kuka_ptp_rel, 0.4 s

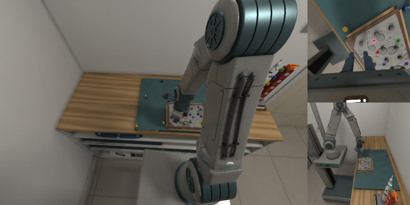R joints -12 21 0 142 0 17 -55, 361 66 97, 0 0 -100, 92 -38 0, 24. Torso joints 535. Base. Camera -5 157 755, 57 6 -82, 10 -99 0

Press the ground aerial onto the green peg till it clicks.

PTP_REL {A1 -8.47, A2 3.87, A3 2.07, A4 -2.84, A5 -2.64, A6 -0.83, A7 -1.91}
SET_torso({t1 -1.3})
